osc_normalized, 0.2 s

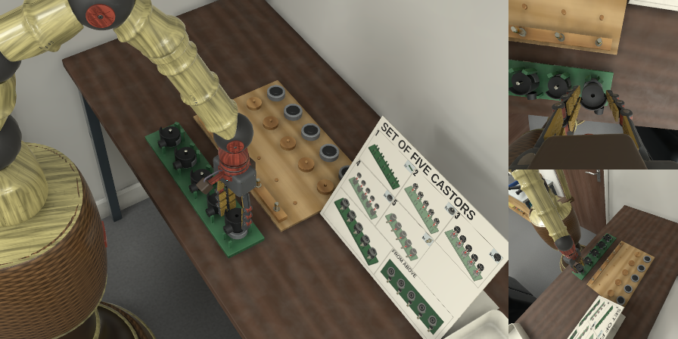R 507 -51 82, 0 0 -100, 46 -89 0, 54. Base. Camera 314 -1071 1491, 14 62 -77, 97 -23 -1

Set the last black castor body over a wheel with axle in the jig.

[0.001, -0.001, -0.009, 0.000, 0.002, -0.007, 0.32, 0.000, 0.000, 0.000]
